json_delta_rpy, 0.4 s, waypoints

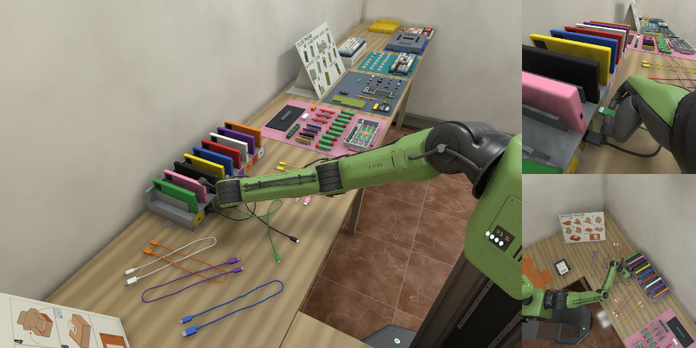R 415 -646 21, 30 -37 -88, -81 -59 -3, 4, tips 18 33 107, 18 60 108, 6 45 63, -10 44 56. Base. Camera 638 139 789, -33 -70 -63, -90 44 -2

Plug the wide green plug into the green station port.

{"arm": {"position": {"x": 3.4, "y": -4.5, "z": 0.4}, "rotation": {"roll": 0.8, "pitch": -0.1, "yaw": -1.0}, "grip": 0.00, "thumb": {"thumb_x": 3.8, "thumb_y": 21.7, "thumb_z": -12.3}, "index": {"index_x": 5.0, "index_y": -20.8, "index_z": -13.8}, "middle": {"middle_x": 0.0, "middle_y": 0.0, "middle_z": 0.1}, "ring": {"ring_x": 0.0, "ring_y": 0.0, "ring_z": 0.1}}}
